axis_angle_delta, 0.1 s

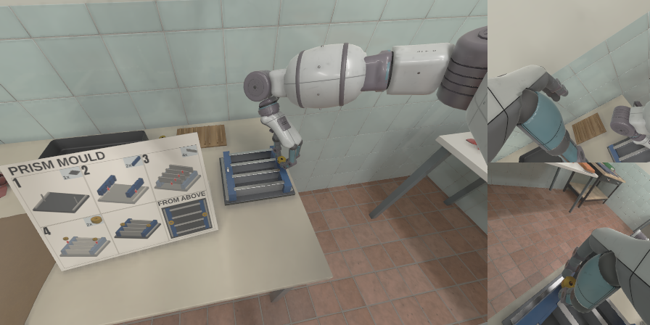R 620 -238 84, 0 0 -100, -91 -42 0, 18, tips 22 37 153, 30 76 154, 6 76 154. L 664 -72 588, 0 0 -100, -100 0 0, 119, tips 22 14 152, 30 -130 154, 6 -130 154. Base. Head -11 49. Camera 203 -15 577, 65 -13 -75, -20 -98 0

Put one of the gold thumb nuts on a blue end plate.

right position: 0.0 0.0 -0.1; gripper: 0.3; thumb: 0.1 2.4 -0.7; index: -0.1 -1.6 -0.5; middle: 0.1 -0.9 -0.4
base: 0.0 0.0 0.0
head: 0.0 0.1
